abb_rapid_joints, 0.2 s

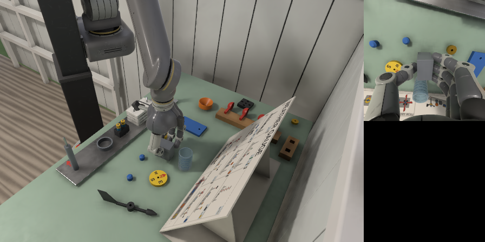R joints 86 38 -1 106 -7 43 -138, 93 -526 53, 3 2 -100, 81 58 4, 30, tips 0 -27 175, 30 25 178, 0 26 178, -30 26 178. Torso joints 759. Base. Camera -125 -1028 665, 36 64 -68, 89 -45 4
MoveAbsJ [86.5,38.2,-1.2,106.0,-6.8,43.1,-137.7], vmax, fine, tool0;
g_MoveTo 29.9;
Set_thumb [0.0,-26.9,174.9];
Set_index [30.3,25.5,177.9];
Set_middle [0.0,26.3,178.0];
Set_ring [-30.3,26.1,177.9];
Set_torso [759.1];
Set_base [0.0,0.0,0.0];

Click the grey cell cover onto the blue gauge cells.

MoveAbsJ [86.4,36.8,-1.4,106.3,-7.1,44.3,-137.7], vmax, fine, tool0;
g_MoveTo 14.9;
Set_thumb [0.0,-2.8,165.0];
Set_index [30.3,10.8,173.0];
Set_middle [0.0,11.4,173.2];
Set_ring [-30.3,11.4,173.7];
Set_base [0.1,0.0,0.0];
